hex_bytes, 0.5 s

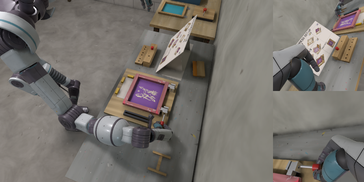R 147 950 418, 6 68 73, 89 30 -35, 5, tips 22 40 152, 24 75 154, 9 56 79. L 77 754 1304, 17 99 1, -56 9 82, 21, tips 22 -30 153, 22 -87 155, 9 -55 93. Base. Camera 997, 0 82 57, 100 0 0

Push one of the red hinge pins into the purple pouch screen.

82F7D18757F882283DFF2800800800800800800800800800800800800800800800D44800800800800800800800800800800800800
